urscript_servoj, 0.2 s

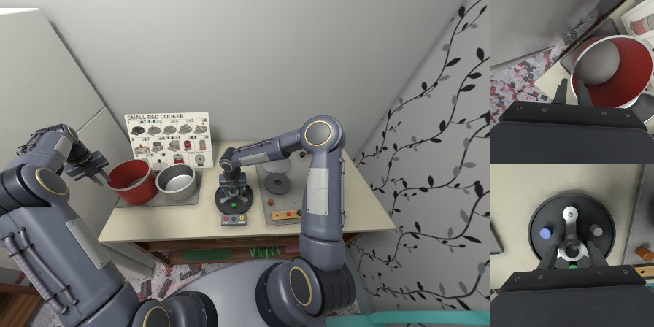R joints 3 49 30 99 -52 57 66, 465 -72 852, 0 0 -100, -17 -98 0, 57. L joints 10 45 -19 51 -6 78 12, 578 438 965, -1 0 -100, 55 -83 0, 18. Torso joints 491. Base. Head -14 47. Camera 51 -19 1505, 66 -17 -74, -25 -97 0
servoj([0.0526, 0.8604, 0.5231, 1.7212, -0.9002, 0.9989, 1.1524]) # right
rq_move(123) # right
servoj([0.1784, 0.7789, -0.3235, 0.8869, -0.1000, 1.3698, 0.2042]) # left
rq_move(212) # left
set_torso([0.491])
set_base([0.000, 0.000, 0.0000])
set_head([-0.2506, 0.8252])

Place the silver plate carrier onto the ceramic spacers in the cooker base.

servoj([0.0516, 0.8617, 0.5228, 1.7190, -0.9002, 1.0002, 1.1519]) # right
rq_move(111) # right
